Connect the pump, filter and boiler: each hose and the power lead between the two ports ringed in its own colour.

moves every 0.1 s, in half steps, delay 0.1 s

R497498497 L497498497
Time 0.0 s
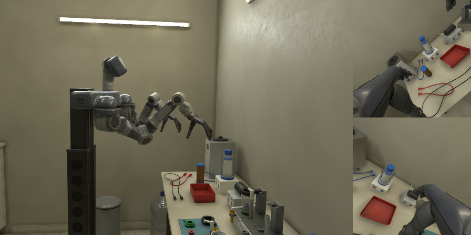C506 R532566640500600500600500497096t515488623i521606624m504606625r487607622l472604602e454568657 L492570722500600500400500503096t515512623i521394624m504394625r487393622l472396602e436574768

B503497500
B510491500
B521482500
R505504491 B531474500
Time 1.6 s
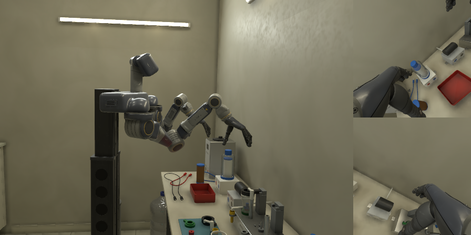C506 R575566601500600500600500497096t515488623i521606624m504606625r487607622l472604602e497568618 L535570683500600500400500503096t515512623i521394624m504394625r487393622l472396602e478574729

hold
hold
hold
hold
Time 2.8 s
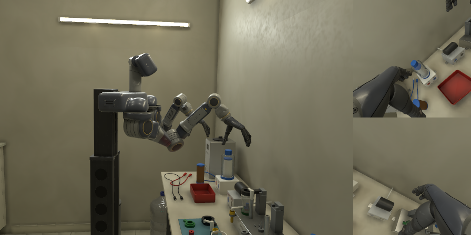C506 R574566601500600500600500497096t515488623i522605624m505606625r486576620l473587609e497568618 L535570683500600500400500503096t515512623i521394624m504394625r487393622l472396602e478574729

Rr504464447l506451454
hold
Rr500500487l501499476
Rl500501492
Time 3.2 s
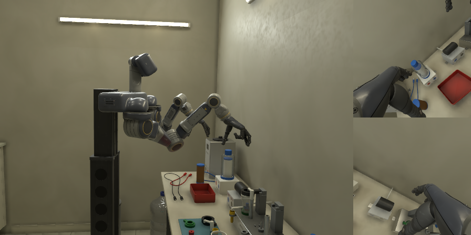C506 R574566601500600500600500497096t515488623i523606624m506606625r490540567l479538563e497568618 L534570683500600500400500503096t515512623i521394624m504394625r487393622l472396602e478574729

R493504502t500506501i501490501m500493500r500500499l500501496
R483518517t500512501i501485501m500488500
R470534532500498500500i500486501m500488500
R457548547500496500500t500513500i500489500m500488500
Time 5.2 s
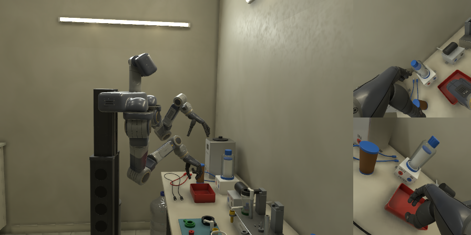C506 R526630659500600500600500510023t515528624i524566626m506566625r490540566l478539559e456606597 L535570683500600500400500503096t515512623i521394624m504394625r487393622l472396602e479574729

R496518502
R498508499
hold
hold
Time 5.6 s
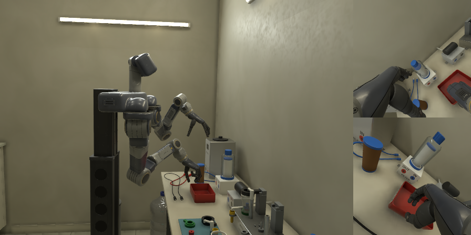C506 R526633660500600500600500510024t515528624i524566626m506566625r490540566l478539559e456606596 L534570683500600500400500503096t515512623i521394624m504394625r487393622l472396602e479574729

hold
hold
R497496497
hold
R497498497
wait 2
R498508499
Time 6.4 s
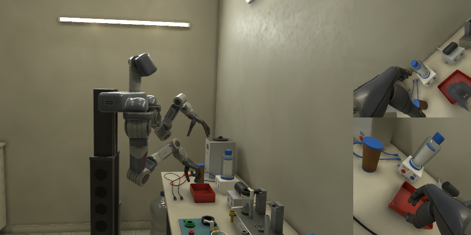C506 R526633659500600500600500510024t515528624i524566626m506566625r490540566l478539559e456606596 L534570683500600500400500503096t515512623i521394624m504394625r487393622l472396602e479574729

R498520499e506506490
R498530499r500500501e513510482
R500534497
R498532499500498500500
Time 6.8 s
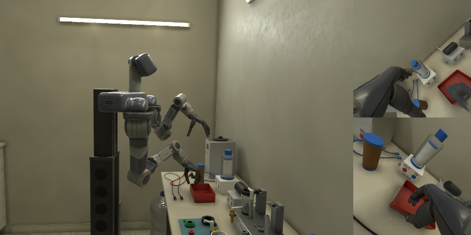C506 R526638660500600500600500510024t515528624i524566626m506566625r490540566l478539559e458608593 L534570683500600500400500503096t515512623i521394624m504394625r487393622l472396602e479574729

R498526499
R497516497
R498508499
R498504499
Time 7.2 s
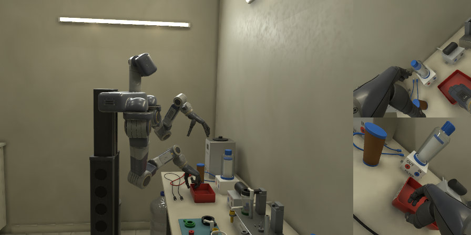C506 R526642660500600500599500511024t515528624i524566626m506566625r490540566l478539559e458609591 L534570683500600500400500503096t515512623i521394624m504394625r487393622l472396602e479574729

hold
hold
Rt500505500i500494500m500495500
hold
Ri500494500m500495500
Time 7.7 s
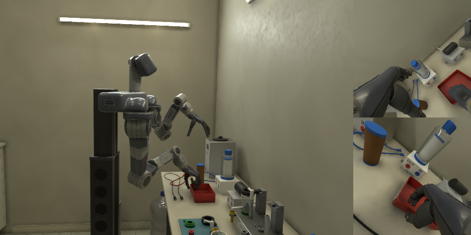C506 R526643660500600500599500511019t515530624i524564626m506564625r490540566l478539559e458609591 L534570683500600500400500503096t515512623i521394624m504394625r487393622l472396602e479574729

Rt500504500i500494500m500495500
Rt500504500i500494500m500495500
Ri500494500m500495500
Rt500504500i500494500m500495500
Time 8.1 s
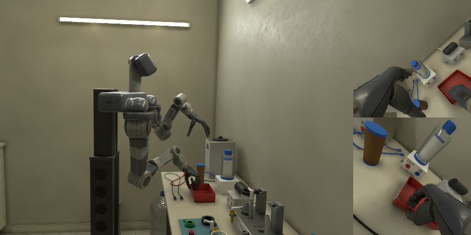C506 R526643660500600500599500511007t515535624i524557626m506558625r490540566l478539559e458609591 L534570683500600500400500503096t515512623i521394624m504394625r487393622l472396602e479574729

Rt500504500i500495500m500495500
Rt499504500m500495500
Rt500502499i499496499m500499499
Rt501509497i498494498m499497498r500500498l501500499
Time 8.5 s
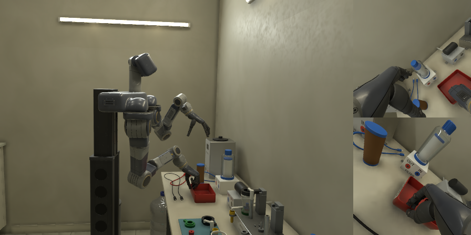C506 R526643660500600500599500511001t515537625i524553626m507553626r490540566l478539559e458609591 L534570683500600500400500503096t515512623i521394624m504394625r487393622l472396602e479574729

Rt502515494i498491496m499494496r500500497l501500497
Rt502517493i498491496m499493496
Rt502517494i498490496r500500497
Rr500500497l501501498
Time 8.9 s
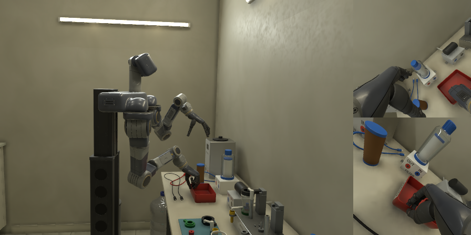C506 R526643660500600500599500511000t515538624i525551626m506552624r490540563l479539557e458609591 L534570683500600500400500503096t515512623i521394624m504394625r487393622l472396602e479574729

Rl501501498
Ri496491496r500500497l501501498
Rr500500497l500500498
R497498497
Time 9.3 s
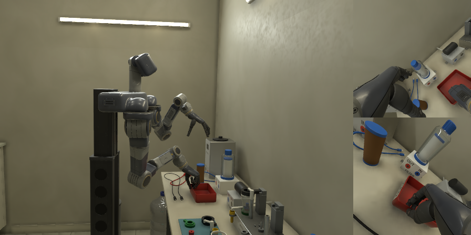C506 R526643660500600500599500511000t515538624i524551626m506552624r490540561l479540554e458609591 L534570683500600500400500503096t515512623i521394624m504394625r487393622l472396602e479574729

R494498495500496500500r500501497l500500498
R489498491500492500500
R486498488500490500500
R486498488501490498500i498490496m500493497r500501499l500501499
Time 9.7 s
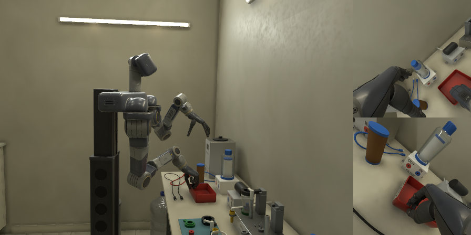C506 R524643658500600500599500516000t515539624i523551626m506552625r490541557l479540552e457610589 L534570683500600500400500503096t515512623i521394624m504394625r487393622l472396602e479574729

R488498490501490498500
R488500490500490500500e505508478
R489500491500492500500r499501499l500501499e509508481
R492498493502494501500e506506487
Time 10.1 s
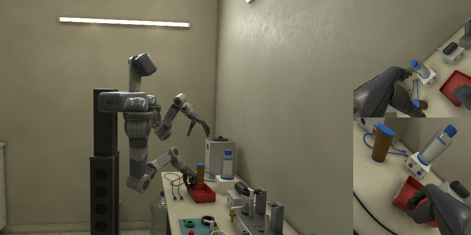C506 R522643656501600500598499522000t515538624i525551626m507552625r490541557l478541551e457612585 L534570683500600500400500503096t515512623i521394624m504394625r487393622l472396602e479574729

R494498495500496500500
R495500496500498500500
hold
hold
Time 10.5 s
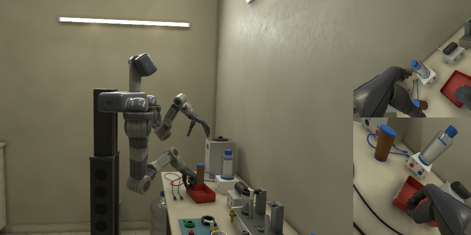C506 R521643656500600500597500524000t515538624i525551626m507552625r490542556l478542551e458613582 L534570683500600500400500503096t515512623i521394624m504394625r487393622l472396602e479574729

Rt501513495i497493497m499495498r500501500
Rt500504498i499498499m500498499
Rt500499500i500501500m500501500r500499500
R498498499t500498500i501502500m500502500r500499500
Rt500497500i500503500m500504500
Rt500496500i500504500m500504500
Rt500490500i500513500m500511500r500500503l500498504
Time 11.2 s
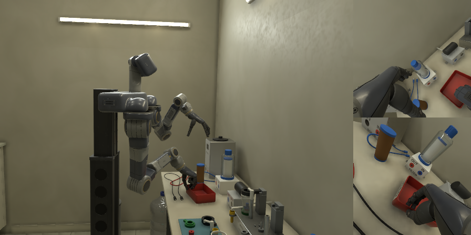C506 R522643656500600500597500524004t515535624i525554626m507555625r490542556l478542551e458613582 L534570683500600500400500503096t515512623i521394624m504394625r487393622l472396602e479574729

Rt500493500i500512500m500510500r500499503l500499503
Ri499509500r500499507l501498506
Rl501499503
hold
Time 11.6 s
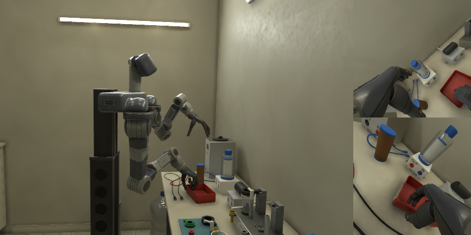C506 R522643656500600500597500524022t515528624i525565626m507565625r490541560l478540554e458613582 L534570683500600500400500503096t515512623i521394624m504394625r487393622l472396602e479574729

Rr500500502l500500502
R498498499r500500502
R498492499r500500502
R498482496r500500502l500500502
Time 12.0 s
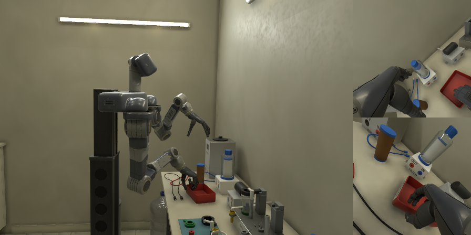C506 R522643656500600500597500524023t515528624i524566626m507566625r490540565l478540558e458612583 L534570683500600500400500503096t515512623i521394624m504394625r487393622l472396602e479574729

R499466489
R500452479l501500501
R505444454
R510444427
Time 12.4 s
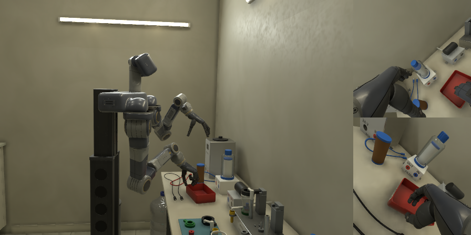C506 R522633651500600500597499524023t515528624i524566626m507566625r490540566l479539559e458613582 L534570683500600500400500503096t515512623i521394624m504394625r487393622l472396602e479574729

R513456403
R514468388
R517480382500502500500
R518486381
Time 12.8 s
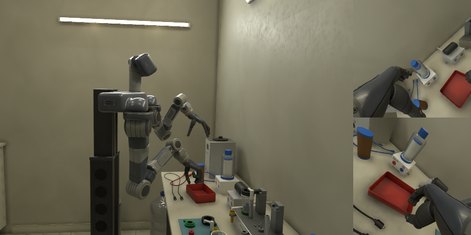C506 R526626628500600501597499524023t515528624i524566626m507566625r490540566l479540559e458616569 L534570683500600500400500503096t515512623i521394624m504394625r487393622l472396602e479574729

R517490380
R517490380
R518490381499502502500
R517490382
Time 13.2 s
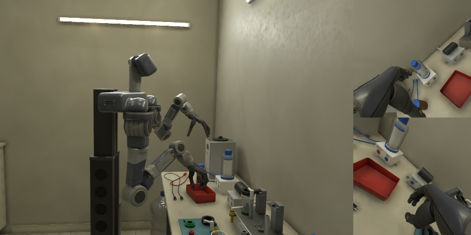C506 R531623601500600501597500523023t515528624i524566626m507566625r490540566l479540559e455616555 L534570683500600500400500503096t515512623i521394624m504394625r487393622l472396602e478574729

R515490381498502499500
R517490380e478494470
R518490381500502500500e487498494
R517490385
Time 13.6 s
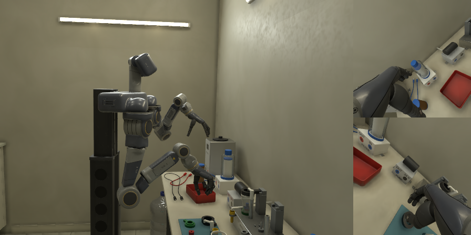C506 R535621575500600500598500522023t515528624i524566626m507566625r490540566l479540559e451615549 L534570683500600500400500503096t515512623i521394624m504394625r487393622l472396602e478574729

R515492394
R511494407
R510494424
R507494443498502499500
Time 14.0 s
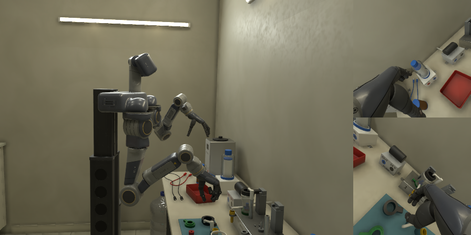C506 R539620555500600501598500521023t515528624i524566626m507566625r490540566l479540559e457616563 L534570683500600500400500503096t515512623i521394624m504394625r487393622l472396602e478574729

R506498460
R502498473
R499498486
hold
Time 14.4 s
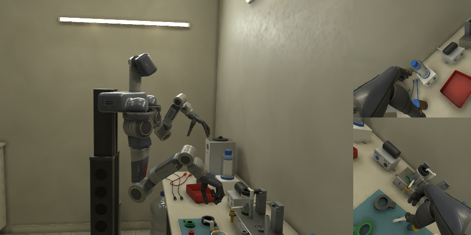C506 R540619548501600500598499521023t515528624i524566626m507566625r490540566l479540559e463616569 L534570683500600500400500503096t515512623i521394624m504394625r487393622l472396602e478574729

hold
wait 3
R497502500
hold
R498500499
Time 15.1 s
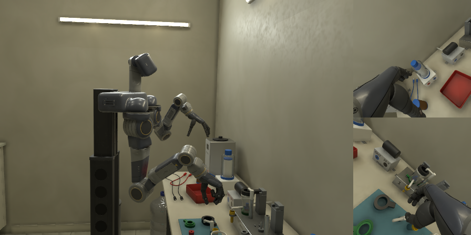C506 R540619549501600500598500521023t515528624i524566626m507566625r490540566l479540559e462616568 L534570683500600500400500503096t515512623i521394624m504394625r487393622l472396602e478574729

hold
hold
hold
L497500500
L498504506500496500500
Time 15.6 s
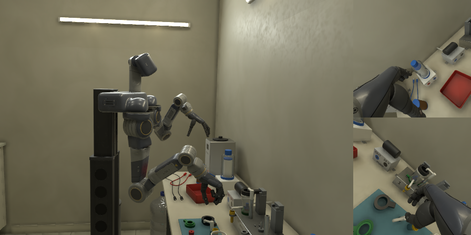C506 R540620549501600500598499521023t515528624i524566626m507566625r490540566l479540559e462616568 L534570683500600500400500503096t515512623i521394624m504394625r487393622l472396602e478575729

L498510511500494500500
L497518519499490502500
L496524529497486500500
L494528534497484500500e463536484
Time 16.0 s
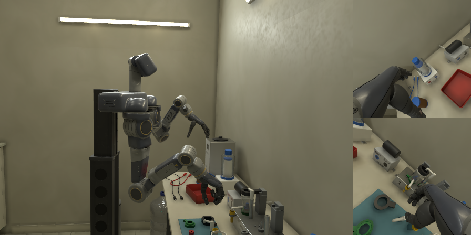C506 R540620549501600500598499521023t515528624i524566626m507566625r490540566l479540559e462616568 L534574688499600499400499495096t515512623i521394624m504394625r487393622l472396602e473579728

L490534539499482502500e460542479
L489540543499478502500e454544474
Re509498511 L485546545497476503500e449548467
L480552548497474503500e447552460
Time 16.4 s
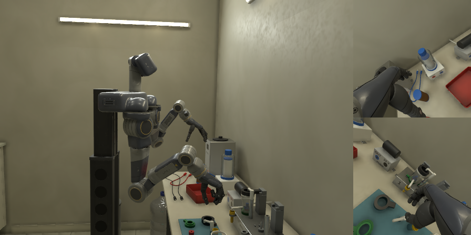C506 R540619549501600500598499521023t515528624i524566626m507566625r490540566l479540559e462615568 L532583697498600496402497479096t515512623i521394624m504394625r487393622l472396602e463589722

L475554547499472502500e445554450
L471556546499470502500e449554440
L466558542499470502500e452554430
L463558537497470503500e460552421
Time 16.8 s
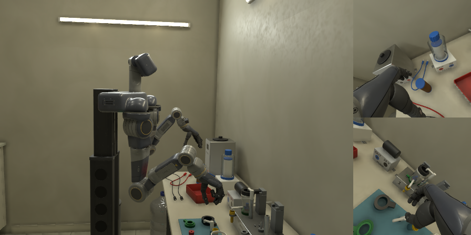C506 R540620549501600500598499521023t515528624i524566626m507566625r490540566l479540559e462616569 L527594707498600494408496461096t515512623i521394624m504394625r487393622l472396602e454598712

L461556533499470504500e469548413
L462554528500470503500e480544406
L463550521500470503500e491542400
L464544517500470503500e505536399
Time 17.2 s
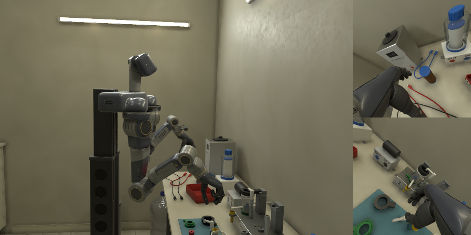C506 R540620549501600500598499521023t515528624i524566626m507566625r490540566l479540559e462616569 L518608714497600491422493438096t515512623i521394624m504394625r487393622l472396602e447611687

L470536514500470500500e518528399
L474530512500470500500e531522403
L477522512502472501500
L481514513504472501500
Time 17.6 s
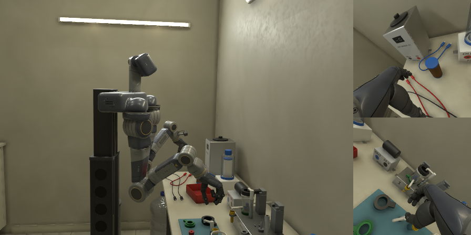C506 R540620549501600500598499521023t515528624i524566626m507566625r490540566l479540559e463616569 L513615717499600491436492424096t515512623i521394624m504394625r487393622l472396602e452615670

L484506513504472501500e568500421
L485500514503472500500e569494438
L484494518503472500500e576488449
L486488519504474501500e582484457
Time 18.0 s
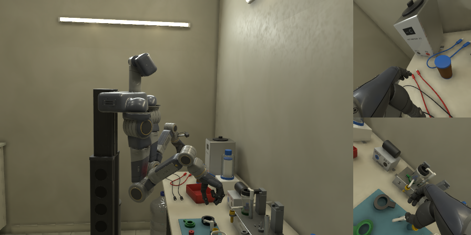C506 R540620548501600500598499521023t515528624i524566626m507566625r490540566l479540559e462616569 L509616721501600493456494410096t515512623i521394624m504394625r487393622l472396602e471615651

L487484521504474501500e581478467
L486480522504476501500e576476476
L483478523504478501500e571474485
L482476521504478501500e567474492
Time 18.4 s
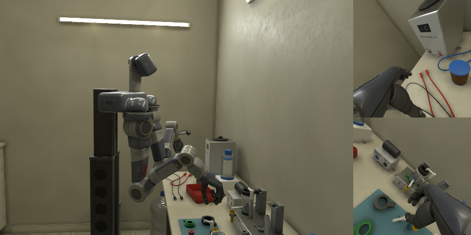C506 R540620549501600500598499521023t515528624i524566626m507566625r490540566l479540559e462616569 L507612725501600496471497404096t515512623i521394624m504394625r487393622l472396602e484611646

L483476520503480503500e559472498
L484476518503482503500e553474503
L483478517503484500500e544476504
L485480514503488500500e537480506
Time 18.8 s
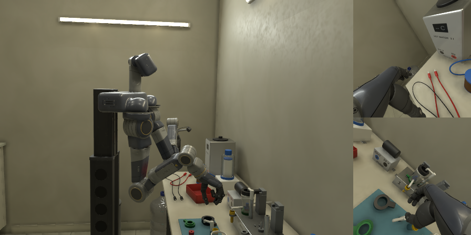C506 R540620549501600500598499521023t515528624i524566626m507566625r490540566l479540559e462616569 L503607729500600498486498401096t515512623i521394624m504394625r487393622l472396602e498605646

L487484512502490501500e527484505
L489488509502492501500e520488504
L492492503e513492500
L496496502
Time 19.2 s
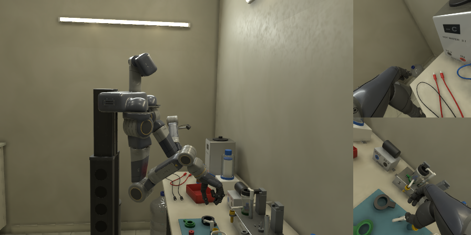C506 R540620549501600500598499521023t515528624i524566626m507566625r490540566l479540559e462615569 L501604732500600500493500400096t515512623i521394624m504394625r487393622l472396602e504601648

L497498500
hold
hold
hold
hold
L497498500
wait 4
Li501500500r500508501l500501501
Li502500500m501500500r500538496l502520507
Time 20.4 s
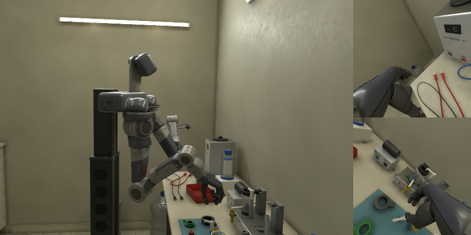C506 R540620549501600500598499521023t515528624i524566626m507566625r490540566l479540559e462616569 L500604732500600500493500400096t515512623i521394624m504394625r487393622l472396602e506601648

Lm502500500r502563471l505552499
Li502500500r502555450l507563472
Lr502529450l505544452
Lr501507474l502515459
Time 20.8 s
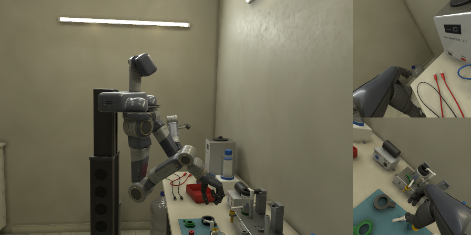C506 R540620549501600500598499521023t515528624i524566626m507566625r490540566l479540559e462616569 L500604732500600500493500400096t515512623i523395624m506394625r489458585l478456592e506601648

Lr501501494l500500480
Lr501500498
L508504499t500492501i500511501m500508500r500499496l501500498
L527514502500498497500t500488501i500515501m500512500
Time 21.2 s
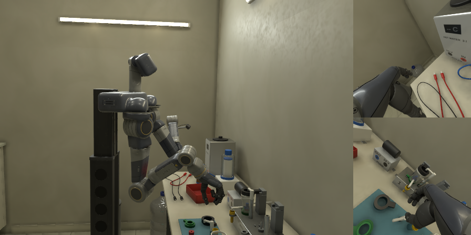C506 R540620549501600500598499521023t515528624i524566626m507566625r490540566l479540559e462616569 L501604732500600500493500400096t515512623i524395624m506394625r490460569l478461561e505601647

L547524506500498494500t500488501i500514500m500512500
L567532508501500493500t500487500i500511500m500512500
L584540509501500493500t500487500i500512500m500512500
L593544511499500492500t500487500i500513500m500512500
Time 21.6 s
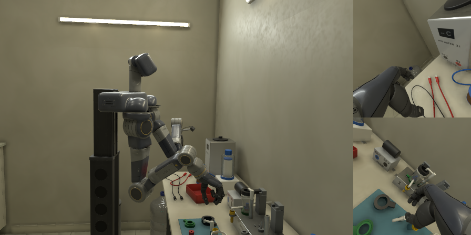C506 R540620549501600500598499521023t515528624i524566626m507566625r490540566l479540559e462616569 L513610733504600500493500400071t515497624i524413625m506409625r490460566l479461560e503601643

L597546513499500492500t500488500i500512500m500512500
L599548511501500490500t500489500i500512500m500512500e514488493
L592546510501500490500t500490500i500511500m500512500
L580546508499500492500t500491500i500505500m500512500
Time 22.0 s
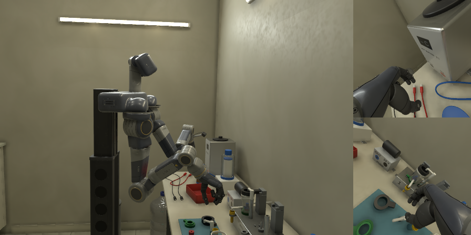C506 R540620549501600500598499521023t515528624i524566626m507566625r490540566l479540559e462616569 L535620736510600499493500400041t515482624i524428626m506424625r490460566l479461560e506599642

L559544508501500493500t500492500i500504500m500505500
L537544506t500497500m500504500
L519538503t500497500
L507526501t501492498i499505499m500506498r500500499l500500499
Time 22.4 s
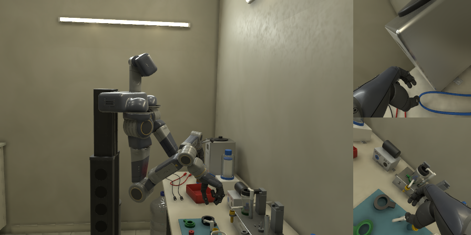C506 R540620549501600500598499521023t515528624i524566626m507566625r490540566l479540559e462616569 L547629738513599499493500400026t515474624i524433626m506432625r490460566l479461560e506599643

L500514500t500498500i500500499m500501500l500500499
L497506500i500499500l500500501
Ll500500501
L498498499
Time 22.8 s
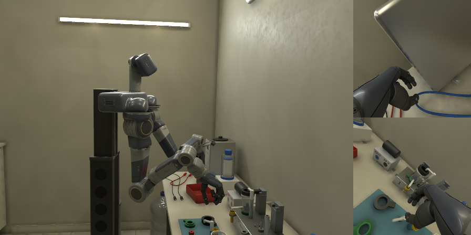C506 R540620549501600500598499521023t515528624i524566626m507566625r490540566l479540559e462616569 L548634738514599500493500400021t515471624i524435625m506435625r490460566l479461559e505600644

hold
hold
L498502499500504497500
L498508499500510494500
L498514499498514493500
